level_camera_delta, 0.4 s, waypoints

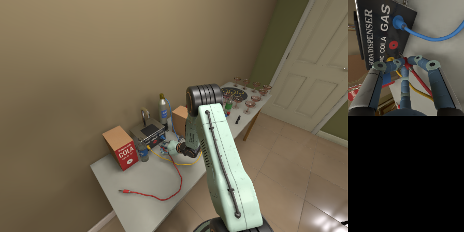R -70 713 567, -68 57 47, 27 78 -56, 11, tips 0 -11 146, 14 5 146, -13 5 146. Base. Head -38 38. Camera 771, 0 62 79, 100 0 0

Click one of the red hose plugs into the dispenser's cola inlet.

R479500519500499500489t500504498i488496494m511497494 B500500500
